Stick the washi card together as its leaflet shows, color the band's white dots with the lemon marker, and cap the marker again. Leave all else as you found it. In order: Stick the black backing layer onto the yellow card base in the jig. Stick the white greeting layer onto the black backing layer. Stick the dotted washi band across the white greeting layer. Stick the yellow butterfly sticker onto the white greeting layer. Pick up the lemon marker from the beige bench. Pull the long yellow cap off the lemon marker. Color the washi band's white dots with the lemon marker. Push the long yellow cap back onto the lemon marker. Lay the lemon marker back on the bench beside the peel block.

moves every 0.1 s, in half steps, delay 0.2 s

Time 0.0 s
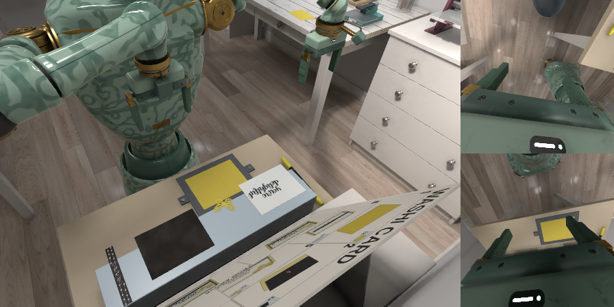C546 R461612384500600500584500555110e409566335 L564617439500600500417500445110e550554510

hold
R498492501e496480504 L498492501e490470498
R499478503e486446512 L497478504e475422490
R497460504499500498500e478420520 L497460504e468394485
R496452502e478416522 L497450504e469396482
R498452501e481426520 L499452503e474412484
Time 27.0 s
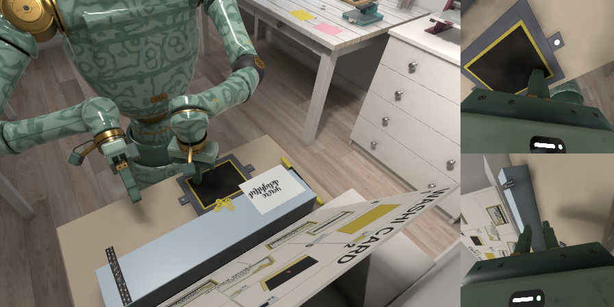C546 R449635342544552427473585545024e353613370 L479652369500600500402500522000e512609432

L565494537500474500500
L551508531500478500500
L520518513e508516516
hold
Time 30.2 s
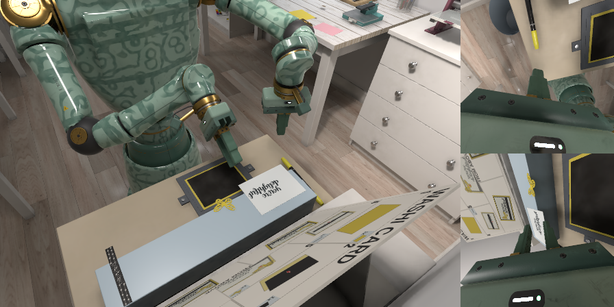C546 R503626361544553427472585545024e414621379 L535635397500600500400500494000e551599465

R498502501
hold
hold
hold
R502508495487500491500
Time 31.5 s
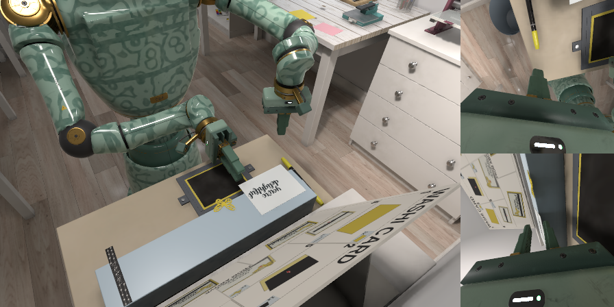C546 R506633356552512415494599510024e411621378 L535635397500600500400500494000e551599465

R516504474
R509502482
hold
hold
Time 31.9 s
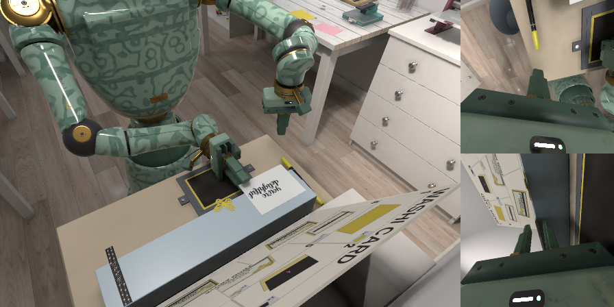C546 R510635351553500415500600500024e413620378 L535635397500600500400500494000e551599465

R500498500
R500498500500502500476
hold
R498500501500500500500
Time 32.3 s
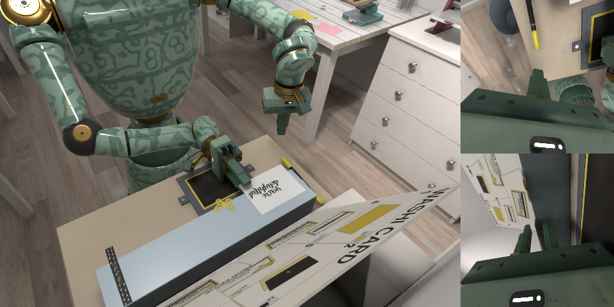C546 R510635351552500415500600500017e413620378 L535635397500600500400500494000e551599465

hold
R500500500499498503500
R500498500494498510500e503490492
R500496500489500519500
R500492500488500521500
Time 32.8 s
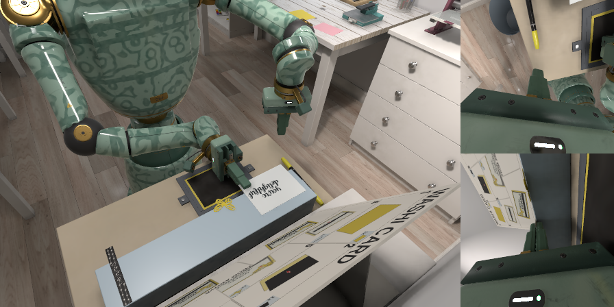C546 R510635351552500415499600499000e413620378 L535635397500600500400500494000e551599465

R500492500488498521500
R500494500491498513500
R500496500 L498498501
hold
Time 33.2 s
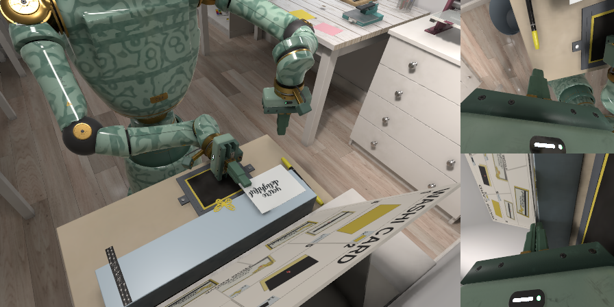C546 R510634351552500415485598491000e414618376 L535635397500600500400500494000e551599465

R500496500500500500500
hold
hold
R501486502499500507500
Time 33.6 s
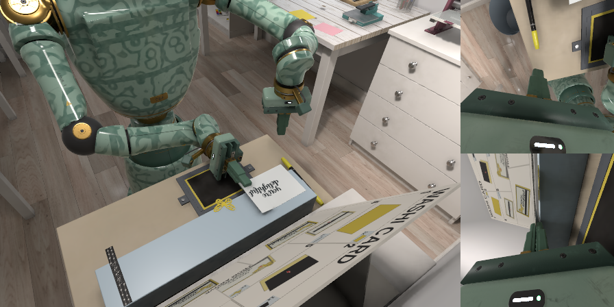C546 R510634351552500415483598490000e414618376 L535635397500600500400500494000e551599465

R503472501498500514500
R503456501501500506500
R501444502505500491500e503482487
R500454504503500487500
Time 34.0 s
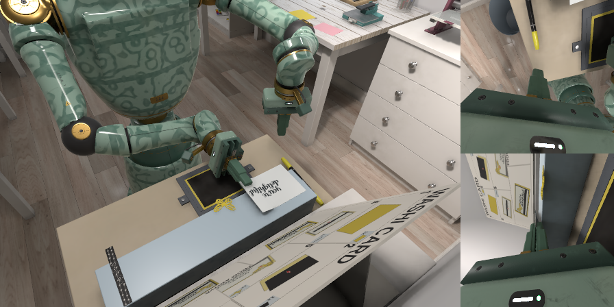C546 R510631350551506414475597492002e414616375 L535635397500600500400500494000e551599465

R498486501
hold
hold
R461500528508502494500
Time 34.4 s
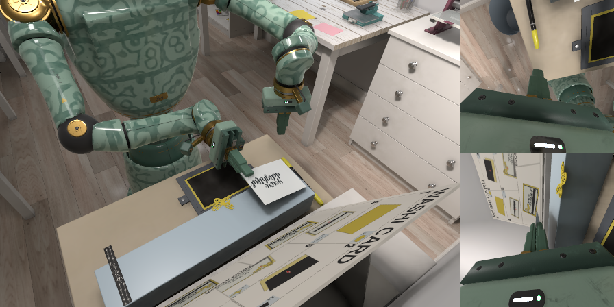C546 R511625351552505415480598494000e414614374 L535635397500600500400500494000e551599465

R422500554514502488500
R404508563518502487500e427552510
R407520555519502488500 L494500496
R416548542520502495500 L471504478
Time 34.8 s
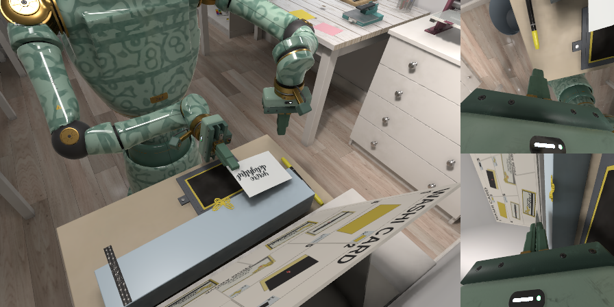C546 R498626360552509415486599502000e404622375 L534635397500600500400500494000e551599465

R423570529521502501500 L443508457
R436578518525502505500e440524514 L426510445e460510437
R450570511529502510500e455514509 L424512446e455512435
R472550507532502515500e476508505 L427512447e452510439
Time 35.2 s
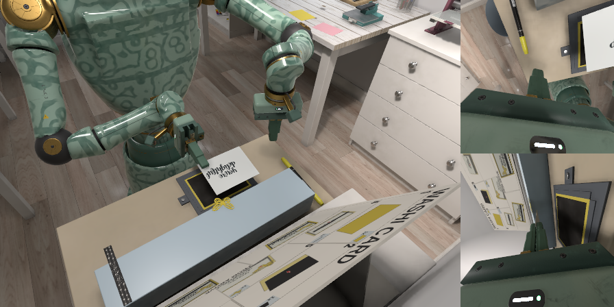C546 R482639366551523417487597518000e390629378 L525637390500600500400500494000e546600456

R490530503532500520500 L427512447e448508441
R498518501532500520500 L428510444e445506443
R500516500532500520500 L428512444e439506445
R500510500520500513500 L426512445e436504447
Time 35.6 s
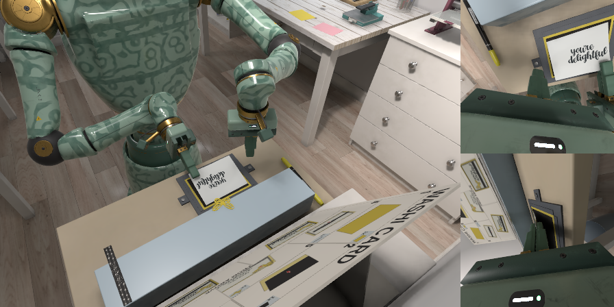C546 R478647367546547425475588540000e387630379 L509640378500600501400500494000e535602443

R500502500507500505500 L430510450e436502451
L455504468
hold
L500500500
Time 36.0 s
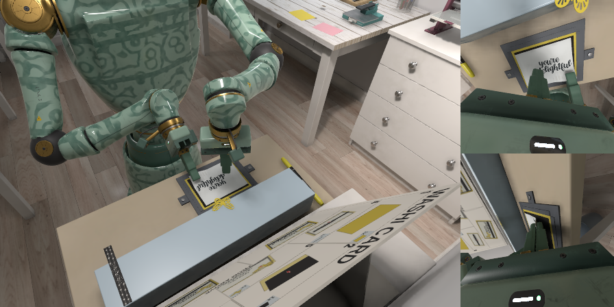C546 R478648367543557430470582548000e388630379 L496642368500600501400500494000e522602433

hold
hold
R497500499500502500500
R497502499
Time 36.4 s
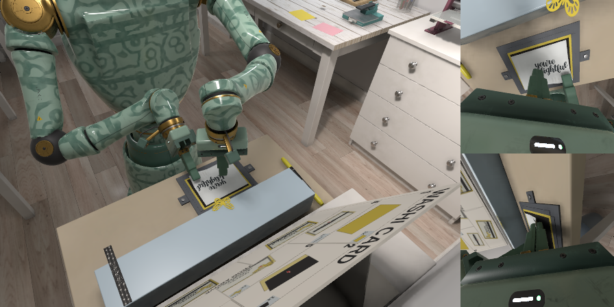C546 R478648367543557430470582548000e388630379 L496642368500600500400500494000e522602433

R497502499500502500500
hold
hold
hold
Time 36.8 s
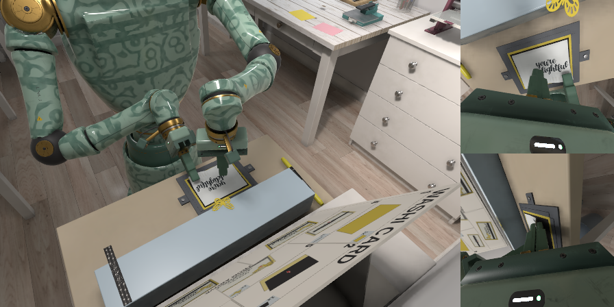C546 R478649366542557429471582549000e388630380 L496642368500600500400500494000e522602433

hold
hold
R501498502
hold
hold
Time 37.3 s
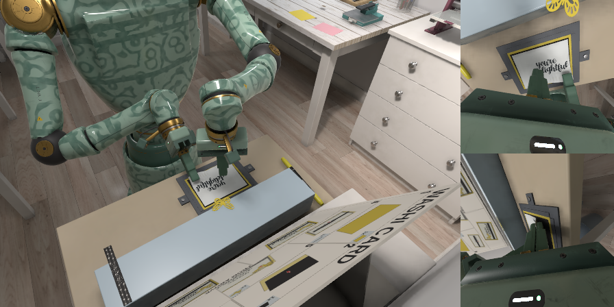C546 R478648366542557429471582549000e388630380 L496642368500600500400500494000e522602433

hold
R500500500509500505500
R500502500518500509500 L498504501
R501500502515500508500 L494530501
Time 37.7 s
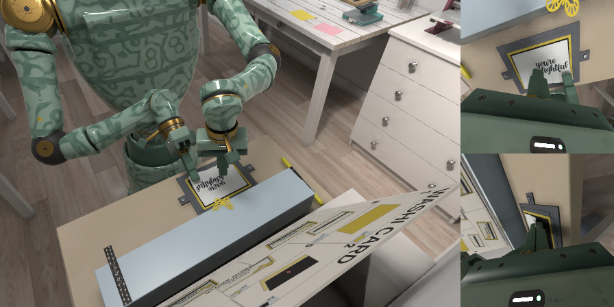C546 R478649366541559430470581550000e389631380 L496642368500600500400500494000e522602433

L490556503
R500500500 L492552502
L498530501
L500512500
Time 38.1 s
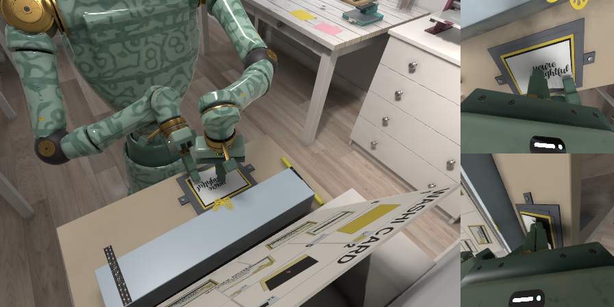C546 R478649367539565435467576556000e390631380 L495651368500600501400500494000e520607435

hold
L501504502
hold
L501502502
L501494502
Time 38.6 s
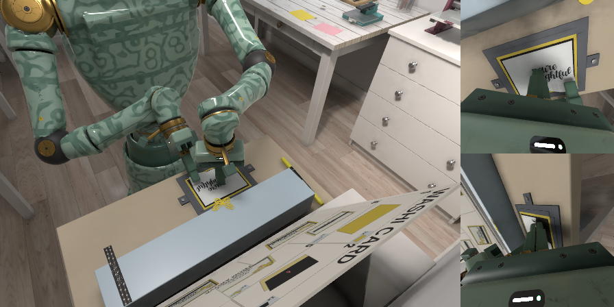C546 R478649366539565435467576556000e390631380 L494652368500600500400500495000e520608435

L504486504499502498500
L524488522499514498500
L543496537500526500500
L535508530501522502500
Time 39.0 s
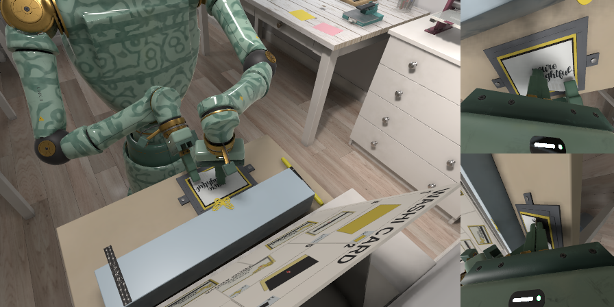C546 R478649366539565435467576556000e390631380 L495651369500600500400500496000e522607436

L514514511
L501512502
hold
L503494501
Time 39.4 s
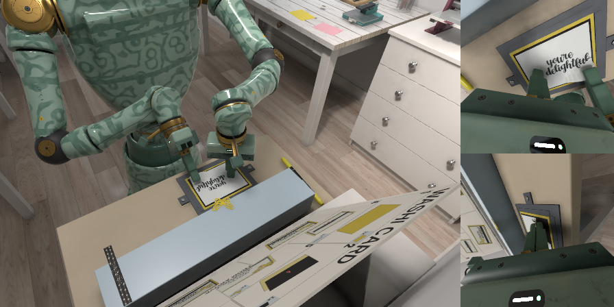C546 R478649366539565434467576556000e390631380 L501652373499600500400499508000e526609440

L503486496499502498500e496498496
L514488475499514498500
L525496456500526500500
L521506465500522500500
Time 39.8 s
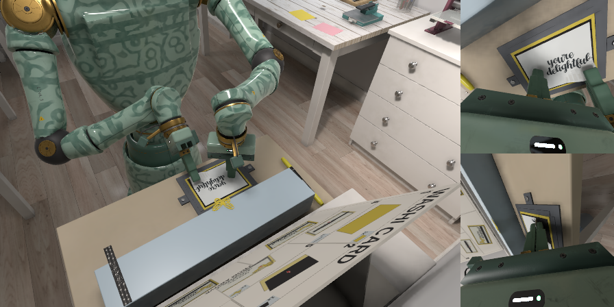C546 R478649366539565434467576556000e390631380 L501651373500600500401500510000e525608439

L509514487
L500512500
L501504502
L501494502
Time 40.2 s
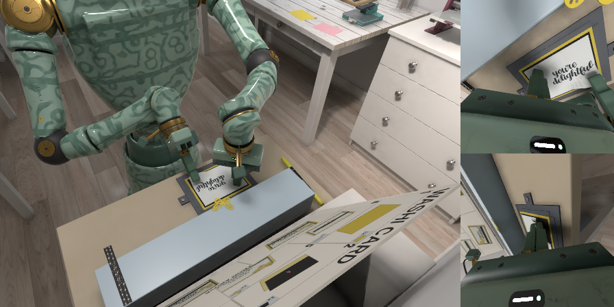C546 R478649366539565434467576556000e390631380 L505652367499600500402499522000e522608436

L495486498500502500500
L465486479499516498500
L439496463499526498500
L452506470500520500500
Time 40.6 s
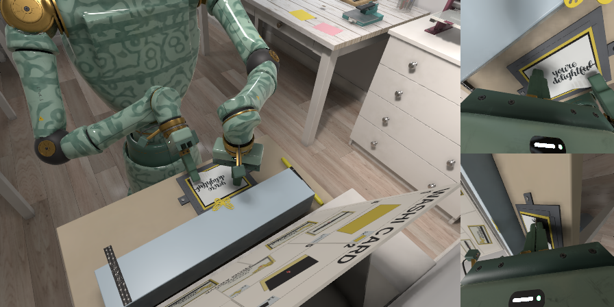C546 R478649366539565434467576556000e390631380 L504651367500600500403500524000e520606435

L481514489500508500500
L498512501
L501504502
L500494500
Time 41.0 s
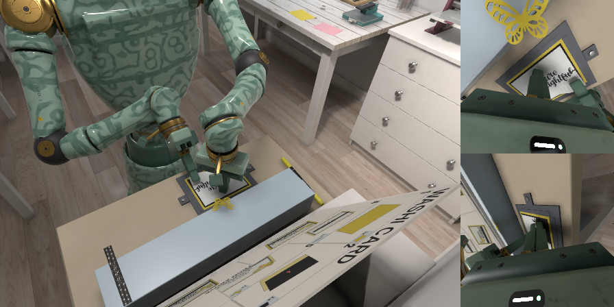C546 R478649366539565434467576556000e390631380 L496652362500600500406500535000e514606431

L495486498500502500500
L465486484500516500500
L439494472500528500500
L450506476500522500500
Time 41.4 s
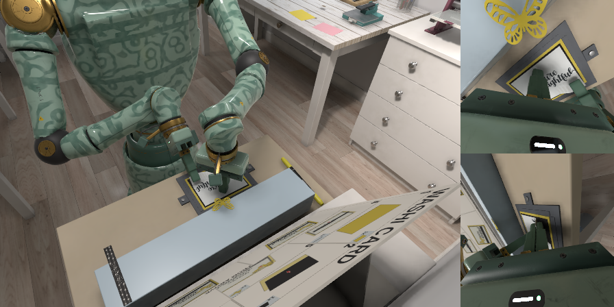C546 R478649366539565434467576556000e390631380 L495651361500600500407500537000e512604429

R498500501500500500510 L480516492
R500500500500500500508 L498512501
R499500503497500499500 L501504502
R500496500490500494500
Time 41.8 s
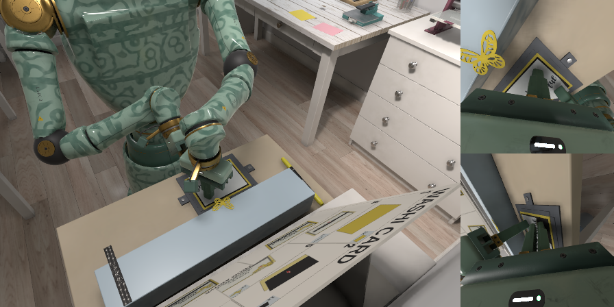C546 R478649366539564434467577555009e390631380 L487652357500600501412499548000e507603426

R501494497481500489500
R503494496478500486500
R501494497478500486503
R499492503
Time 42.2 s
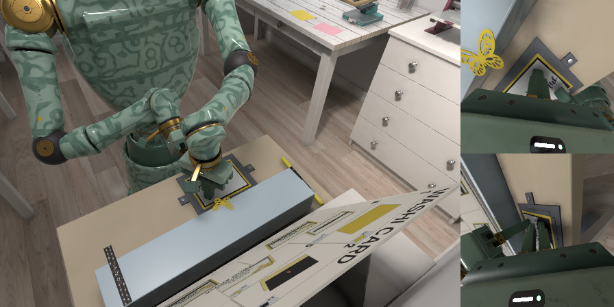C546 R478648366542556429471583548006e388630380 L487652357500600500412500548000e507603426

R496492506495500498500
R496494506
hold
hold
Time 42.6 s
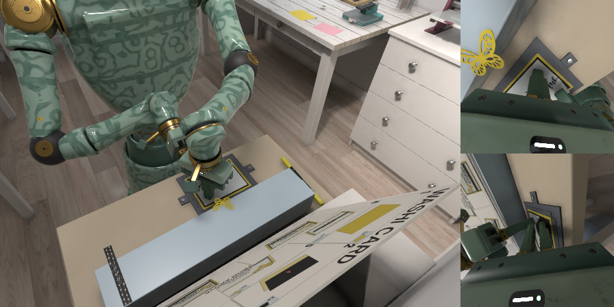C546 R478647366545548425475588541009e387631380 L487652357500600500412499548000e507603426

hold
R492490515
R478478524 L500502500
R451470504503500501500e462498494 L501494502
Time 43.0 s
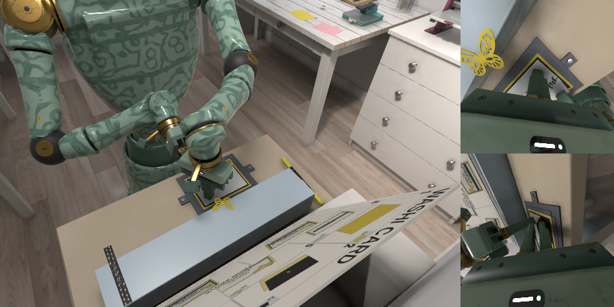C546 R478647367545548425475588541009e387631381 L487652357500600500412500548000e507603426

R423464475504500503500e429480473 L497488504499498498500
R413462454504500503500e413464463 L482486522497484499500
R415462446504500503515e407452461 L471496541498472501500
R425466434504500503500 L481508534501478502500
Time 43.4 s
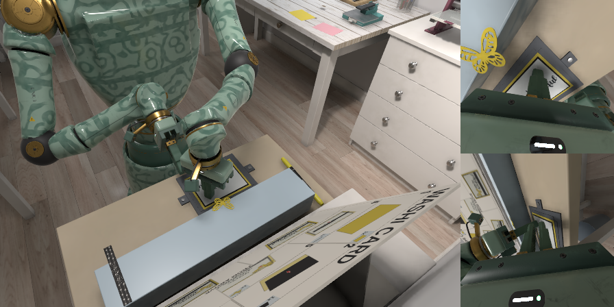C546 R466640366545550426474587543009e374628377 L487651358500600500411500546000e508604427

R435470423 L494516514
R443474412 L498512501
R449474409
R452476408500498500500 L498496501
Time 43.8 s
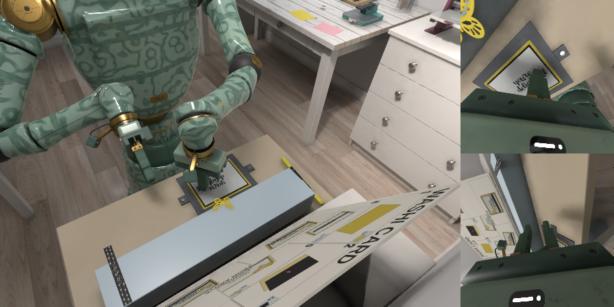C546 R451634351544552427473585544024e356614370 L484652363500600500406500535000e510607430

R454478407 L496488506500498500500
R454476407500500500500 L483486524500484500500
R457476414 L472494543500474500500
R473484446 L477508534500480500500e505522515
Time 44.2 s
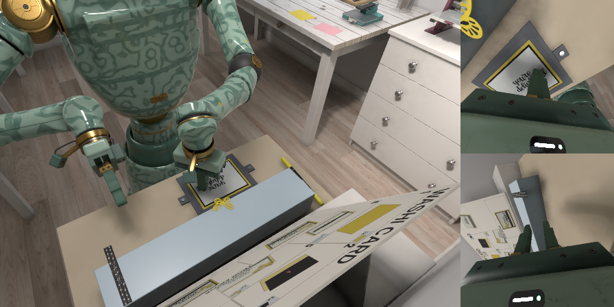C546 R441629331545552427473585544024e343600368 L483651364500600500406500533000e511607430

R490492480 L491518513
hold
hold
L501496502
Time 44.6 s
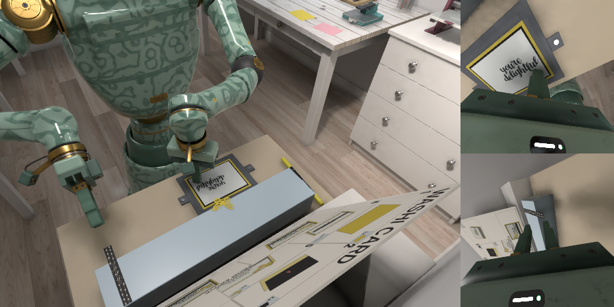C546 R436626321545552427473585544024e339596368 L479652369500600500403500522000e511610432

L505490506500496500500
L536488523500484500500
L562494536500474500500
L552508528500478500500
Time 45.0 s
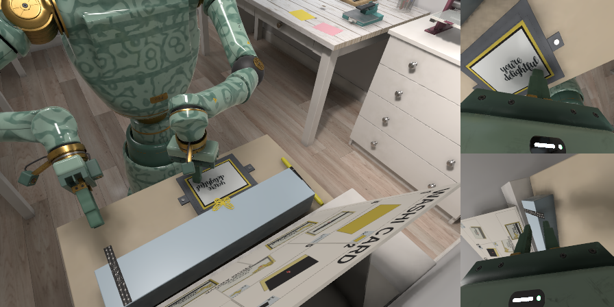C546 R436626321545552427473585545024e339596368 L480651370500600500402500520000e515610433

L521516512
L501512502
R498500501
L498498501
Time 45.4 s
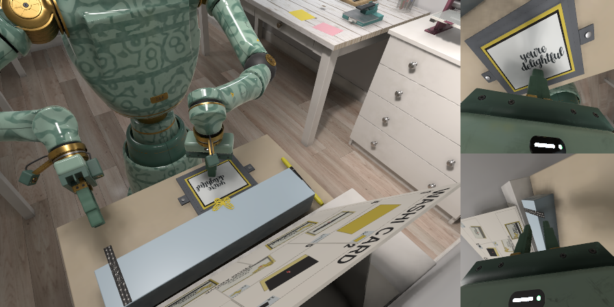C546 R436626322545552427473585544024e340596368 L488652374500600500400500508000e520611437

L504490504501498502500
L533488522498484501500
L559494538498472501500e549504540
L546508531500480500500
